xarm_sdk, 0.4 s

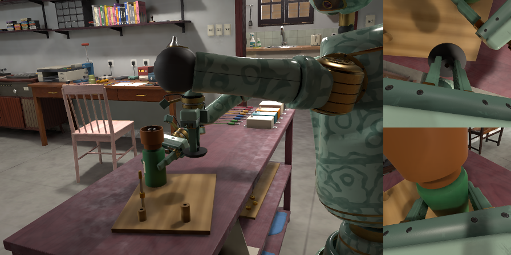R 618 195 85, 19 92 -34, 98 -20 -1, 69. L 480 161 149, 1 1 -100, 28 -96 0, 23. Base. Camera -24 963 476, 52 -81 -27, -85 -52 -5
right.set_servo_cartesian([618.2, 195.1, 84.7, -178.8, -70.2, 77.1])
right.set_gripper_position(530)
left.set_servo_cartesian([479.7, 161.5, 149.4, -179.8, -0.5, 16.2])
left.set_gripper_position(180)
base.move(0.0, 0.0, 0.0)

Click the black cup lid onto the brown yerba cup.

right.set_servo_cartesian([618.9, 194.8, 83.6, -178.2, -70.3, 76.3])
right.set_gripper_position(495)
left.set_servo_cartesian([534.4, 172.4, 227.7, -179.4, -0.4, 22.3])
left.set_gripper_position(136)
base.move(-0.1, 0.0, 0.0)
